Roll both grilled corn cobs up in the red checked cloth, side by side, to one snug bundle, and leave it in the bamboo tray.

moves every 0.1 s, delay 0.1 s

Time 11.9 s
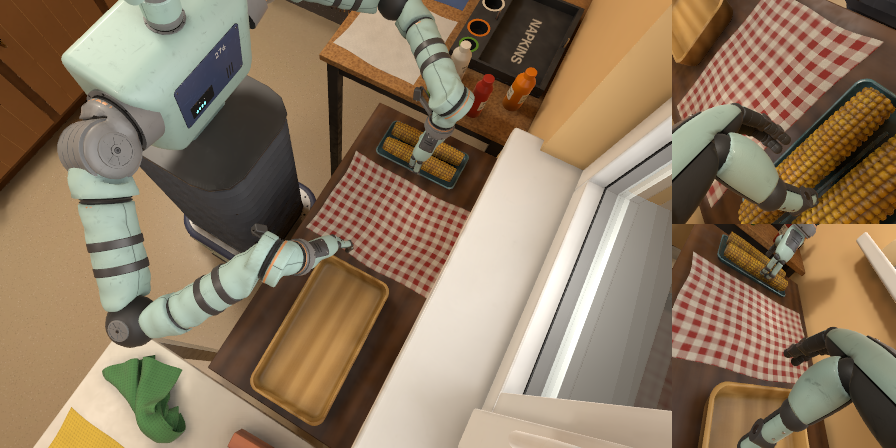C570 R493708314500600500590500544081t513490603i518589604m503590605e407688280 L553733387518593532547463580043t513488604i518432605m504433605e532679457

L500512503t500493499i500505499m500502499
L500507504t501485498i500507499m500503499
L501505504t501479496i500510498m500505499
L502505504t502480496m500504500
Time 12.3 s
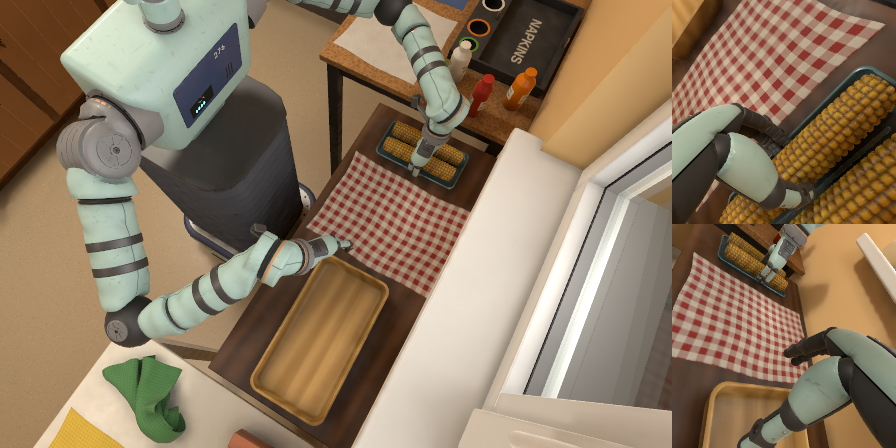C570 R492708314500600500590500544081t513490603i518589604m503590605e407688280 L553737387519593532546463581039t512487604i518436605m503436604e531681457

Lt502479496i500510499m500505500
Lt502480496
hold
L500502503
L500489503
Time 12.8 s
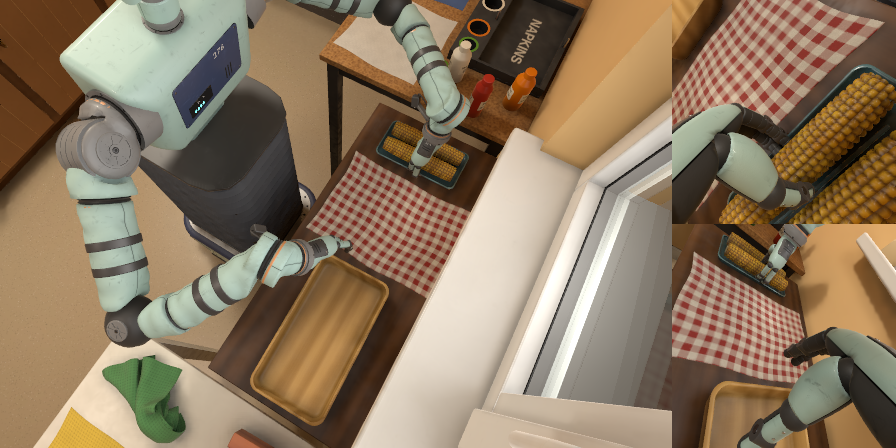C570 R492708314500600500590500544081t513490603i518589604m503590605e407688280 L553737387519593532546463580038t513486604i518436605m503436605e531681457

L500475502500498500500
L498469497498494499500i499512497m500507498
L495472491497490499500
L493481483496483499500
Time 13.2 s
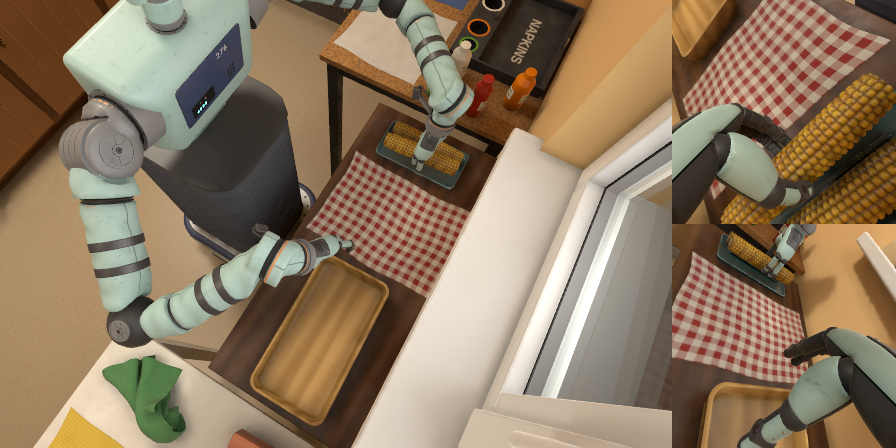C570 R493708315500600500590500544081t513490603i518589604m503590605e407688280 L553726385516594531536465587038t513485604i518435605m503435605e533676459

L492490477494477499500
L492496474492473498500
L491499473492471498500
L490500473492471498500
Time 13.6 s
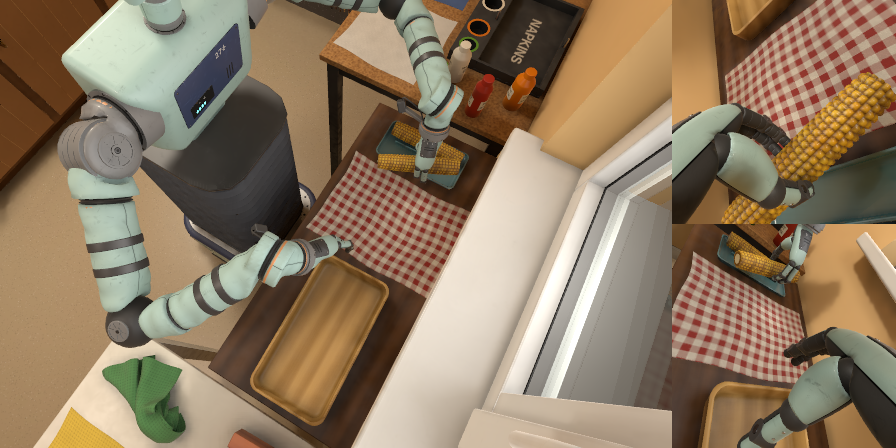C570 R493708314500600500590500544081t513490603i518589604m503590605e407688280 L549725374507596526501473596038t513485604i518435605m503435605e533677456

L490499472491470498500
L490499472491470498500e496514483
L490499472492470497500e495516479
L490500472492470497500
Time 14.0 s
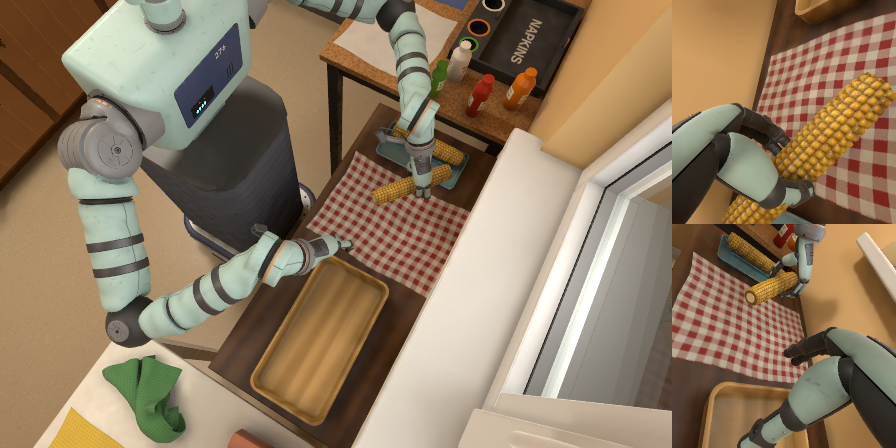C570 R492708315500600500590500544081t513490603i518589604m503590605e407688280 L545726361500599516457486589038t513486604i517435605m503435605e532682449

L490500473491471497500
L489501473492472498500
L490504474493474498500
L491509478494480498500
